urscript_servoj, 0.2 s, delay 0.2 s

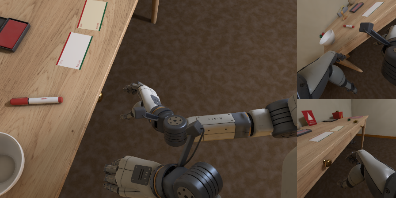R joints -4 3 -20 88 -54 -61 133, 461 -194 38, 68 7 -73, 16 -99 6, 73, tips 15 3 125, 21 90 126, 4 91 125, -12 92 122, -27 89 109. L joints 8 8 -45 122 -15 -95 43, 364 16 142, 0 0 -100, -100 0 0, 96, tips 15 12 123, 21 -106 124, 4 -106 125, -13 -107 122, -28 -104 102. Torso joints 541. Camera 343 90 738, 7 -41 -91, -96 -27 5
servoj([-0.0686, 0.0497, -0.3406, 1.5360, -0.9425, -1.0673, 2.3126]) # right
rq_move(61) # right
set_thumb([0.015, 0.003, 0.125]) # right
set_index([0.021, 0.090, 0.126]) # right
set_middle([0.004, 0.091, 0.125]) # right
set_ring([-0.012, 0.092, 0.122]) # right
set_little([-0.027, 0.089, 0.109]) # right
servoj([0.1378, 0.1481, -0.7898, 2.1256, -0.2583, -1.6581, 0.7440]) # left
rq_move(0) # left
set_thumb([0.015, 0.012, 0.123]) # left
set_index([0.021, -0.106, 0.124]) # left
set_middle([0.004, -0.106, 0.125]) # left
set_ring([-0.013, -0.107, 0.122]) # left
set_little([-0.028, -0.104, 0.102]) # left
set_torso([0.541])

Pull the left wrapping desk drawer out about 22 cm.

servoj([0.0427, 0.0067, -0.3919, 1.3084, -1.1067, -1.0830, 2.7138]) # right
set_index([0.021, 0.091, 0.126]) # right
set_ring([-0.013, 0.091, 0.122]) # right
set_little([-0.028, 0.092, 0.108]) # right
servoj([0.1374, 0.1484, -0.7897, 2.1252, -0.2581, -1.6567, 0.7443]) # left
